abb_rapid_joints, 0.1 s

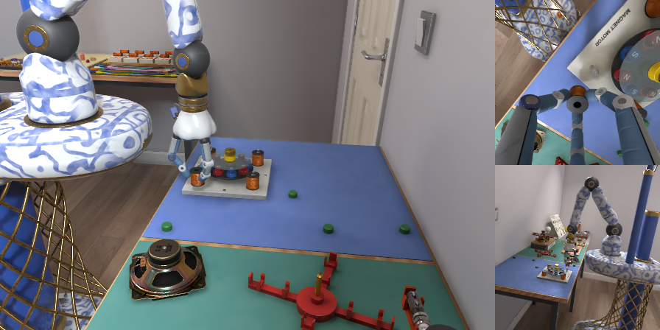R joints -6 30 -6 141 16 10 -28, 348 4 71, 0 0 -100, 97 23 0, 27, tips 0 -21 146, 19 11 146, -19 10 146. Torso joints 580. Base. Camera 547 -768 471, -10 90 -44, 99 11 1
MoveAbsJ [-6.0,29.6,-5.7,140.8,16.4,10.1,-28.3], vmax, fine, tool0;
g_MoveTo 27.1;
Set_thumb [0.0,-21.2,146.2];
Set_index [18.5,11.4,145.7];
Set_middle [-19.0,10.4,146.0];
Set_torso [579.9];
Set_base [0.0,0.0,0.0];

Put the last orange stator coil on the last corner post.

MoveAbsJ [-14.5,24.1,-9.8,141.5,15.4,15.3,-30.1], vmax, fine, tool0;
g_MoveTo 11.8;
Set_thumb [0.0,-6.2,139.2];
Set_index [1.5,0.3,136.7];
Set_middle [0.0,0.4,136.1];
Set_base [0.1,0.0,0.0];
